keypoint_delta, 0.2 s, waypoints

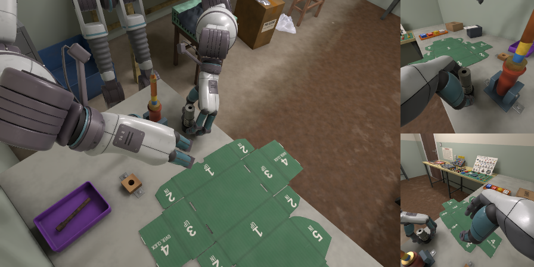R -22 453 273, 21 88 43, 93 -5 -37, 50, tips 21 23 153, 30 93 155, 6 93 155. L 39 664 482, -39 90 -19, -41 2 91, 34, tips 21 -29 153, 30 -84 154, 6 -83 154. Base. Camera 1491, 9 83 55, 99 -11 0

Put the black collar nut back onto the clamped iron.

R500499501495501501504501498t500500500i500501500m500500500 L499449499508501489495501516t503468491i499522494m501511497 B500500500
